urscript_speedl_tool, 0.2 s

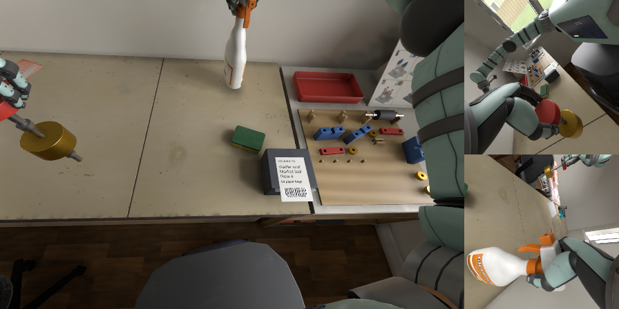R 40 225 525, -15 91 40, -93 1 -36, 25, tips 15 20 104, 16 59 105, 3 56 105. L -270 167 144, 0 100 0, -98 0 -20, 44, tips 14 -11 104, 17 -68 105, 3 -67 105. Base. Head -12 45. Camera 1187, 6 89 45, 100 -7 0

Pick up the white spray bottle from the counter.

speedl(in_tool([0.080, 0.009, -0.096, 0.00, 0.00, 0.00]), a=5) # right
rq_move(223) # right
set_thumb([0.000, 0.000, 0.000]) # right
set_index([0.000, 0.000, 0.000]) # right
set_middle([0.000, 0.000, 0.000]) # right
speedl(in_tool([0.000, -0.002, 0.000, 0.00, 0.00, 0.00]), a=5) # left
rq_move(162) # left
set_thumb([0.000, 0.000, 0.000]) # left
set_index([0.000, 0.000, 0.000]) # left
set_middle([0.000, 0.000, 0.000]) # left
set_base([0.000, 0.000, 0.00])
set_head([0.00, 0.00])
